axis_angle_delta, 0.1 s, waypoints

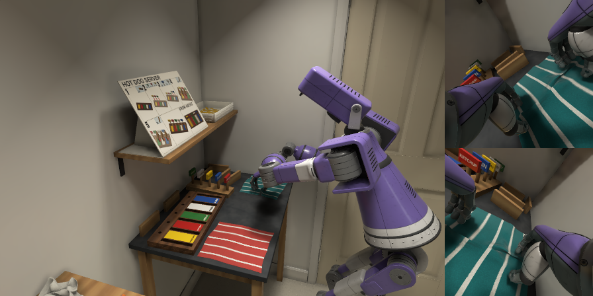R 587 -276 33, 1 0 -100, 100 10 1, 38, tips 15 20 124, 21 73 125, 4 73 125, -13 73 122. L 556 -120 32, 1 -1 -100, -100 -6 0, 35, tips 15 -22 124, 21 -72 125, 4 -72 126, -12 -73 122. Base. Camera -151 1131 792, 58 -74 -34, -79 -61 -2

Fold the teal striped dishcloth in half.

right position: 0.2 0.0 -0.3; rotation: -0.14 0.70 -0.70 0.7; gripper: 3.9; thumb: 0.0 -0.1 0.0; index: 0.0 0.0 0.0; middle: 0.0 0.0 0.0; ring: 0.0 0.0 0.0
left position: -0.1 -0.1 -0.3; rotation: 0.07 0.02 1.00 1.2; gripper: 3.8; thumb: 0.0 0.2 0.0; index: 0.0 -0.2 0.0; middle: 0.0 -0.2 0.0; ring: 0.0 -0.2 0.0
base: 0.1 0.0 0.0
